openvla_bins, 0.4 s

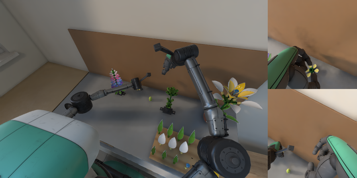R 158 -102 644, -21 56 80, 26 -76 59, 11, tips 17 28 106, 17 66 108, 6 43 74, -10 40 66, -21 39 59. L 48 -16 961, 37 48 80, 48 64 -60, 12, tips 18 -28 107, 17 -66 107, 7 -44 74, -10 -41 66, -21 -39 60. Base. Camera 761, -10 -64 -76

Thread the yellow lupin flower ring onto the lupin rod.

128 128 128 128 128 128 31 128 128 128 128 128 128 128 128 128 128 128 128 128 128 128 121 134 147 128 128 128 31 128 128 128 128 128 128 128 128 128 128 128 128 128 128 128 128 128 128
